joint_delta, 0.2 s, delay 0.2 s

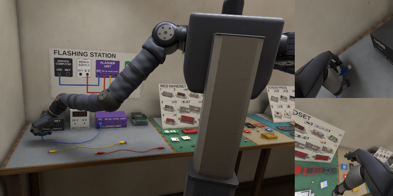R joints 70 44 -76 125 -137 89 -104, 492 -129 1116, 0 0 -100, 100 0 0, 96, tips 15 -12 123, 21 106 124, 4 106 125, -13 107 122, -28 104 102. L joints -23 32 58 62 4 -59 67, 62 792 831, 3 2 -100, 47 -88 0, 5, tips 19 -32 107, 18 -60 108, 7 -45 63, -10 -43 56, -22 -41 51. Torso joints 851. Base. Camera -783 142 1341, 95 15 -27, 18 -98 8

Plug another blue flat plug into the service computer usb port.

R500499500499500500500500 L521525480467502505498495t499487493i503514492m500500500r500500500l501500501 B500500500
